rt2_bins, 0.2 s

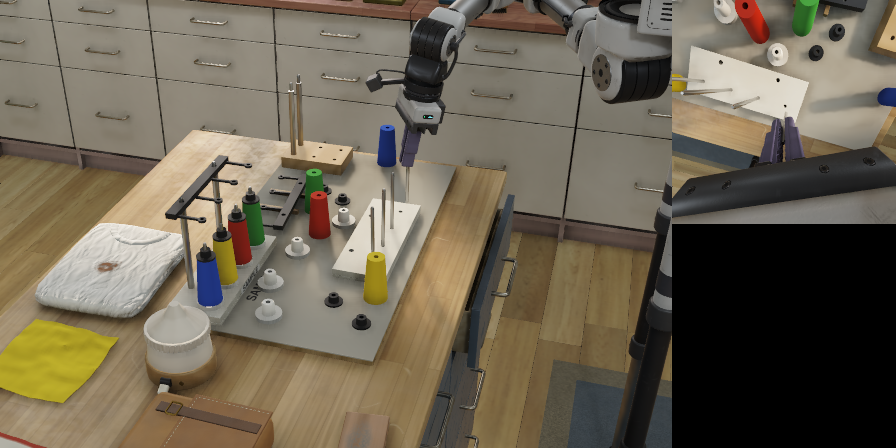R 597 92 137, 15 9 -99, 51 -86 0, 5. Base. Camera 234 1516 897, 28 -80 -52, -95 -33 -1

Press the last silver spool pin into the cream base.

0 133 130 123 128 128 128 254 128 128 128
